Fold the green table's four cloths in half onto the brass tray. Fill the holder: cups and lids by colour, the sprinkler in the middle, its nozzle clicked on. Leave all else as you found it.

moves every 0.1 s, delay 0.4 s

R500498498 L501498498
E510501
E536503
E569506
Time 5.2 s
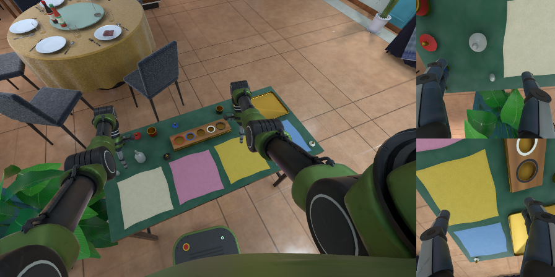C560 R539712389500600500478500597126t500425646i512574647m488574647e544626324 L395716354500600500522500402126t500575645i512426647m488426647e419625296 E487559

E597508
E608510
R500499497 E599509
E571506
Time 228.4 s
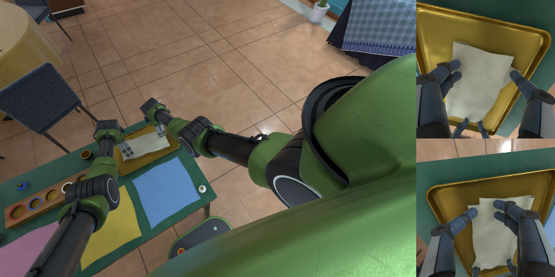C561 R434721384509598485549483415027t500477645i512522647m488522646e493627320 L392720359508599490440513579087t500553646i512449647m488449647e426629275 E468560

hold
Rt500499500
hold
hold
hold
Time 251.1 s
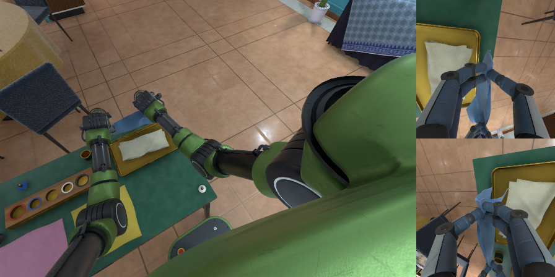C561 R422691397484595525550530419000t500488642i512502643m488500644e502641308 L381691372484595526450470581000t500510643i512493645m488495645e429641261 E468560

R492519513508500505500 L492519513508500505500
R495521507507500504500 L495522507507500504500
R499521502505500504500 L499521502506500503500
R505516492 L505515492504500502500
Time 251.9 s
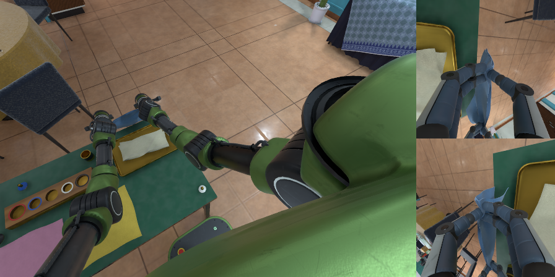C561 R416701407475588540546547425000t500488642i512502643m488500644e497635313 L375701382475588540453453575000t500510643i512493645m488496644e427635268 E468560

R516500475499500500500 L515500475499500500500
R515501477 L514501476
R513501480 L513501479499500499500
R510500483499500499500 L510500483
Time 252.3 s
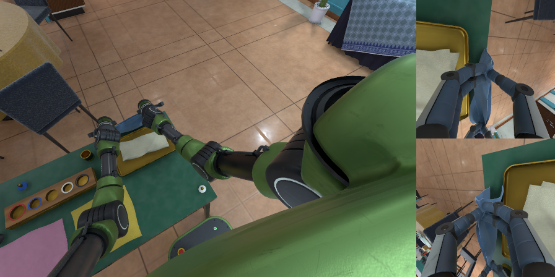C561 R420702400475587541546548425000t500488642i512502643m488500644e503641307 L380702375475587541454451574000t500510643i512493645m488496644e430642260 E468560

R507499488 L507500488
R504499493 L504499493
hold
L501499499
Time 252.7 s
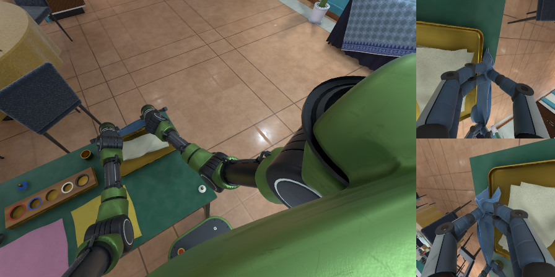C561 R425703393475588541546548425000t500488642i512502643m488500644e509647299 L384703367475588540453452575000t500510643i512493645m488496644e434648252 E468560

hold
hold
hold
hold
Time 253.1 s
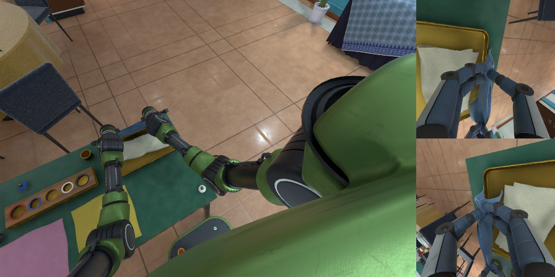C561 R426703391476588540546547425000t500488642i512502643m488500644e511649297 L385703366475588540453453575000t500510643i512493645m488496644e435649249 E468560

hold
L500498499
hold
hold
R501498499
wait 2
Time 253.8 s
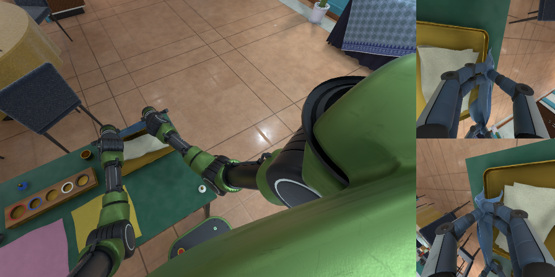C561 R426703390476588540546547425000t500488642i512502643m488500644e511649297 L385703365475588540453453575000t500510643i512493645m488496644e435649249 E468560

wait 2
R503500495 L503500495
R505502491 L506501491499500500500
R509504485 L510504485
R512506481500499501500 L512505481
R513508479 L513507478
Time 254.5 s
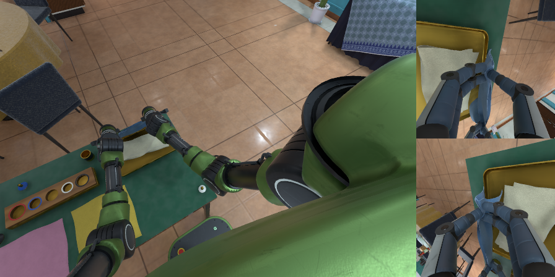C561 R426703390476588540546547425000t500488642i512502643m488500644e511649297 L385703365475588540453453575000t500510643i512493645m488496644e435649248 E468560

R513509479 L513508478
R513510479 L513510479
R513511479 L512511480500501500500
R513512480 L512513479
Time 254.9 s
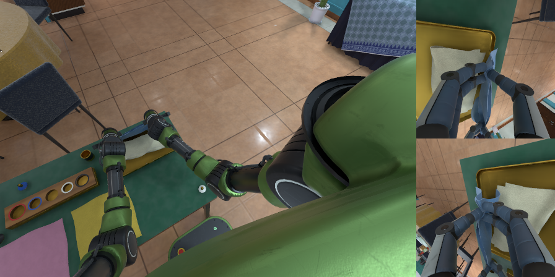C561 R429704386475588540546547425000t500488642i512502643m488500644e515651294 L388704361475589539453454575000t500510643i512493645m488496644e437651245 E468560

R512512480 L512513479
R512514480 L512513480
R511514481 L512514481
R511514482 L511513482
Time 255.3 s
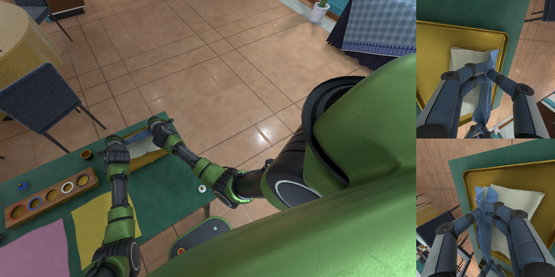C561 R433708379475588540546547425000t500488642i512502643m488500644e520654289 L392708354476589540454453575000t500510643i512493645m488496644e440654238 E468560

R510513484 L510512484
R508510487 L508510487
R506507491 L506507491
L503504495
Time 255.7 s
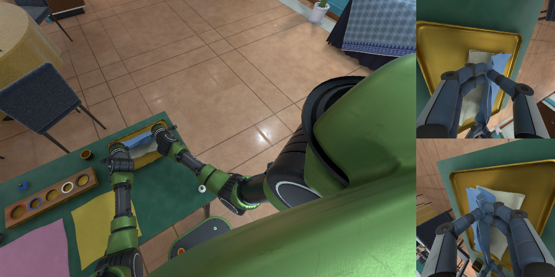C561 R436712373475588540546547425000t500488642i512502643m488500644e525655284 L396712348476589540454454576000t500510643i512493645m488496644e442655231 E468560

hold
hold
hold
hold
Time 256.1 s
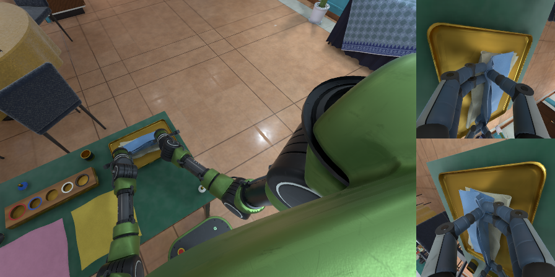C561 R439716369475588540546547425000t500488642i512502643m488500644e528656281 L399716344476589540454453576000t500510643i512493645m488496644e443656227 E468560

R501499497
R502499495500501499500 L501499498
R504499492499502499500
R505499491499502499500 L501499498
R506499490499503499500
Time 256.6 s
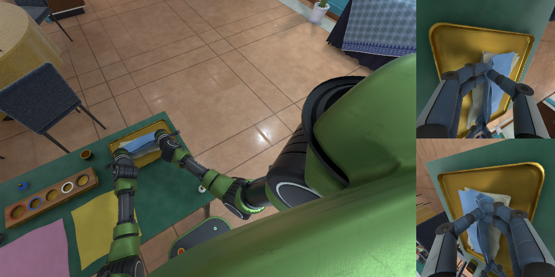C561 R440717369475588540546547425000t500488642i512502643m488500644e528656281 L399717343476589540454454576000t500510643i512493645m488496644e444656227 E468560

R506500490499503499500 L501499498
R506499490499502499500
R505499491499502499500
R504499493 L501499499
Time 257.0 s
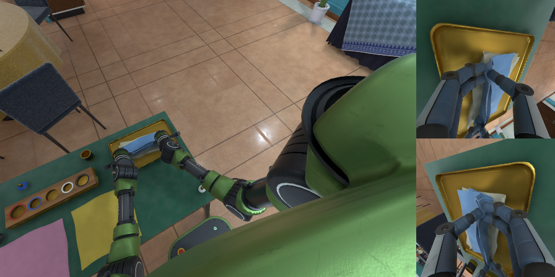C561 R441717366476589539545546424000t500488642i512502643m488500644e529656280 L399716343476589540454454576000t500510643i512493645m488496644e444656226 E468560

R503499495
R502499497499501500500
hold
hold
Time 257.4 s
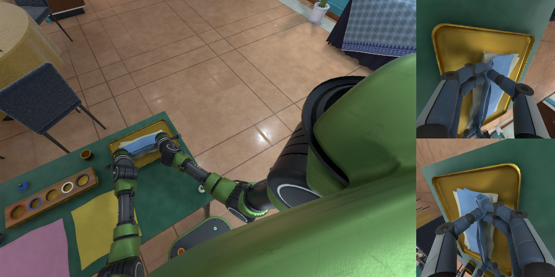C561 R442716363479590539544544422000t500488642i512502643m488500644e531657278 L399716343476589540454454576000t500510643i512493645m488496644e444657226 E468560

hold
Rm500486493 Lt500481490
Rt500511495i500496497m500494496 Lt500488494i500508496m500506496
Rt500499500i500510502m500510501 Lt500502500i500495500m500493500
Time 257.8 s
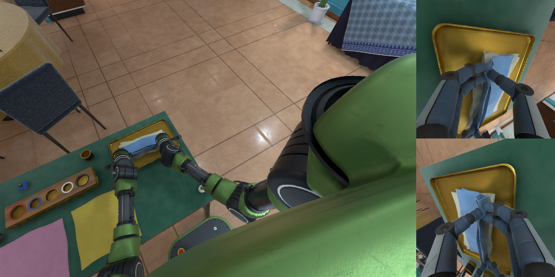C561 R443716363479590538543544421000t500488642i512502643m488500644e531657278 L399716343476589540454454576000t500510643i512493645m488496644e444657226 E468560

Rt500490502i500519503m500521502 Lt500512502i500486502m500483502
Rt500488503i500520503m500522502 Lt500514503i500484502m500482503
Ri500514502m500516502
Ri500506501m500507501 Lt500505501i500494501m500494501
Ri500501500m500501500
hold
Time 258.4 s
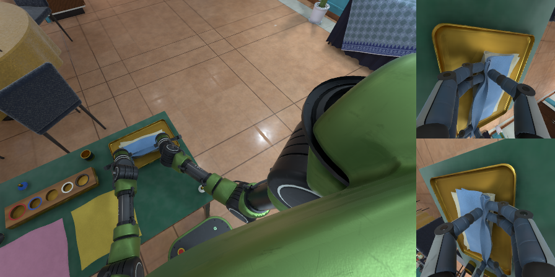C561 R443716363479590538543544421012t500483643i512514645m488512645e531657278 L399716343476589540454454576012t500516644i512486646m488486645e444657226 E468560

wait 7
R500500500497500498500 L500500499497499498500
R500500500493499496500 L500501500493499496500
R500500502488499493500 L500501501488499493500
R500500502484499491500 L500502501484500491500
R500500501482499490500 L501501501482500489500
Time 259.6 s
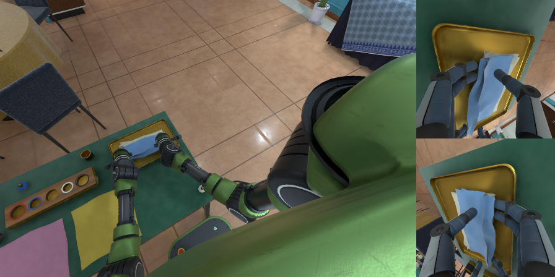C561 R443717363479590538543543421029t500476645i512522646m488522646e531657278 L399716343476589539454454576029t500524646i512477647m488477647e444657226 E468560

R501500498481499490500t500501500 L503501499482500489500
R504500493481499490500 L506500494483500489500
R506499488481499490500 L508500488483500489500
R508498485484499491500 L509499485485500490500
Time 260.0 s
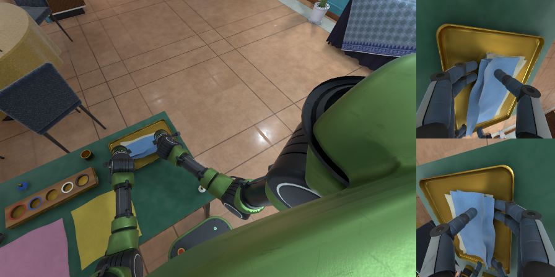C561 R443717363487596525547528416029t500476645i512522646m488522646e527656281 L399717343483595526450468581029t500524646i512477647m488477647e442656231 E468560

R509498483487499492500 L510499483487500492500
R509498484491499494500 L510498484491500494500
R508497486494499496500 L509498485493500496500
R506497489496499498500 L507498488
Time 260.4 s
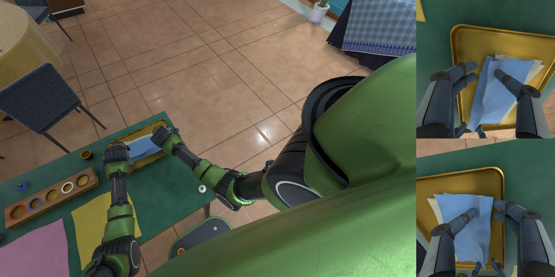C561 R445718360498600504549504413028t500477645i512522646m488522646e521654287 L401718340496600507447492584029t500524646i512477647m488477647e439653239 E468560

R505498492 L505498491497500498500
R503498495
R502499497499500500500
hold
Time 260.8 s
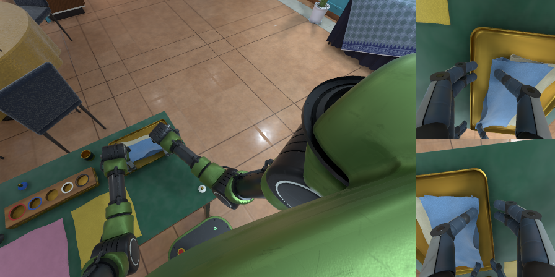C561 R447717355504600494550492414028t500477645i512522646m488522646e520654288 L404718335502600497447504585029t500524646i512477647m488477647e439653240 E468560

hold
hold
L501499499
L501499500
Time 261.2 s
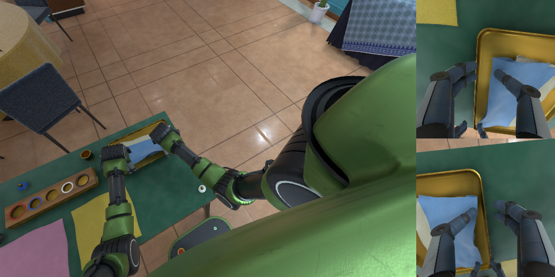C561 R448717353505600492551490414028t500477645i512522646m488522646e521654288 L405718333504600494447507585029t500524646i512477647m488477647e439653239 E468560

L500499502
L498499504
L497499505
L497500506
L497499507
L497499507
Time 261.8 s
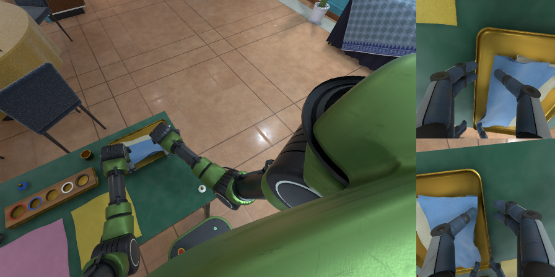C561 R448717353505599491551490414028t500477645i512522646m488522646e521654288 L405717334504600494447507585029t500524646i512477647m488477647e439653240 E468560

L497499506
L498499505
hold
hold
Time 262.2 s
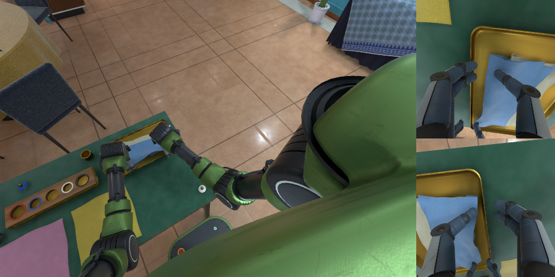C561 R448717353505599491551490414028t500477645i512522646m488522646e521654288 L404717336504600494447507585029t500524646i512477647m488477647e438652242 E468560

hold
hold
R501490498t500491500i500509500m500509500 L501490498t500508500i500492500m500492500
R502481496t500484500i500516500m500516500 L503481495t500516500i500485500m500485500
